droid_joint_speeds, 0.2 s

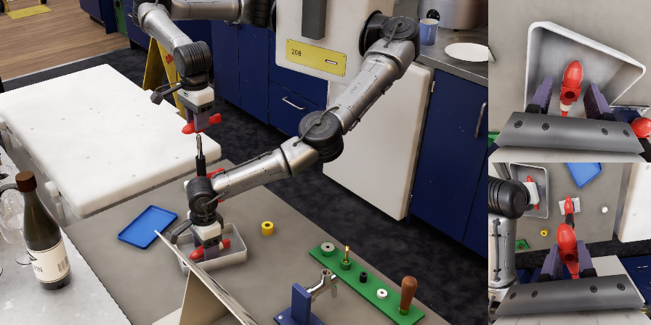R joints 102 24 -101 96 -79 83 -97, 529 -66 288, 0 1 -100, -23 -97 -1, 26. L joints 68 2 -91 39 76 -72 18, 644 45 -1, 0 0 -100, -36 -93 0, 54. Torso joints 412. Base. Camera 1384 805 974, -64 -53 -56, -63 77 -2

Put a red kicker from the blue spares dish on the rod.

[-0.03, -0.01, -0.01, 0.01, -0.03, -0.02, 0.01, 1.00, 0.04, 0.05, 0.01, 0.12, 0.00, -0.05, 0.06, 0.43, 0.000, 0.000, 0.000, 0.00]
